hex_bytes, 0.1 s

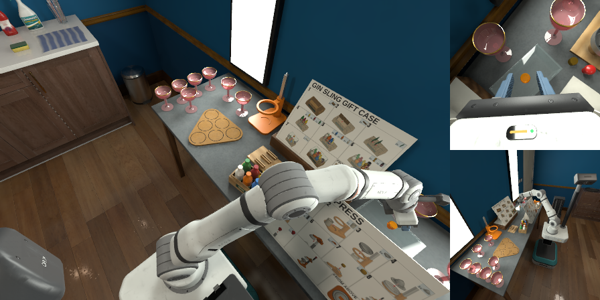R 588 697 254, 53 84 -10, -19 0 -98, 48. Base. Camera 857, 0 79 62, 100 0 0

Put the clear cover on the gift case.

7FC80480980080080090B800800800
